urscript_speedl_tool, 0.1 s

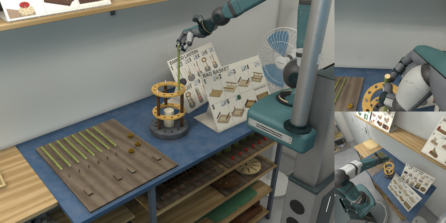R 40 486 1415, -56 80 -21, -33 2 94, 0, tips 19 36 107, 19 55 108, 7 45 63. Base. Camera 1764, -1 48 88, 100 2 0

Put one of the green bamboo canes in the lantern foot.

speedl(in_tool([-0.011, 0.003, 0.017, 0.00, 0.00, 0.00]), a=5)
rq_move(255)
set_thumb([0.000, 0.000, 0.000])
set_index([0.000, 0.000, 0.000])
set_middle([0.000, 0.000, 0.000])
set_base([0.000, 0.000, 0.00])
